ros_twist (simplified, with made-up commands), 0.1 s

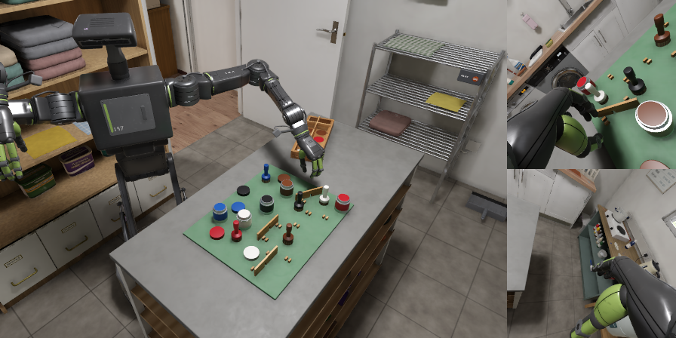R 411 -270 381, 0 0 -100, 100 0 0, 96, tips 15 -12 123, 21 106 124, 4 106 125, -13 107 122, -28 104 102. L 379 596 87, 8 3 -100, -93 -35 -8, 28, tips 15 -25 124, 24 -68 125, 7 -69 125, -10 -40 66, -22 -39 60. Base. Camera 1272 53 908, -74 26 -62, 34 94 0

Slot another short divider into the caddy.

right_twist: {linear: {x: 0.005, y: 0.001, z: -0.001}, angular: {x: 0.00, y: 0.00, z: 0.00}}
right_gripper: {position: 0.096}
right_thumb: {thumb_x: 0.000, thumb_y: 0.000, thumb_z: 0.000}
right_index: {index_x: 0.000, index_y: 0.000, index_z: 0.000}
right_middle: {middle_x: 0.000, middle_y: 0.000, middle_z: 0.000}
right_ring: {ring_x: 0.000, ring_y: 0.000, ring_z: 0.000}
right_little: {little_x: 0.000, little_y: 0.000, little_z: 0.000}
left_twist: {linear: {x: 0.142, y: -0.101, z: -0.032}, angular: {x: -0.04, y: 0.00, z: -0.84}}
left_gripper: {position: 0.028}
left_thumb: {thumb_x: 0.000, thumb_y: 0.000, thumb_z: 0.000}
left_index: {index_x: 0.000, index_y: 0.000, index_z: 0.000}
left_middle: {middle_x: 0.000, middle_y: 0.000, middle_z: 0.000}
left_ring: {ring_x: 0.000, ring_y: 0.000, ring_z: 0.000}
left_little: {little_x: 0.000, little_y: 0.000, little_z: 0.000}
cmd_vel: {linear: {x: 0.000, y: 0.000}, angular: {z: 0.00}}
